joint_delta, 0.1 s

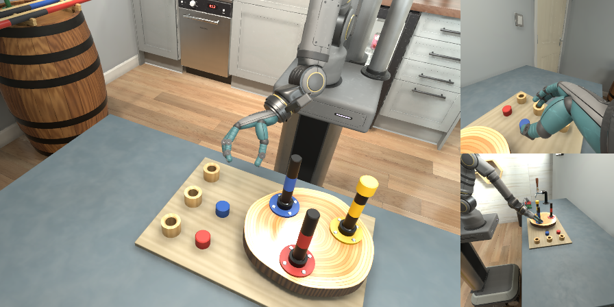R joints 3 22 8 131 53 -39 30, 524 -41 139, 68 18 -71, 29 -96 2, 46, tips 12 10 104, 20 69 106, 5 69 105. Torso joints 574. Base. Camera 1002 128 577, -71 -30 -64, -43 90 6

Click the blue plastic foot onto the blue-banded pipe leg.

R552635491483306401691501t500500500i500500500m500500500
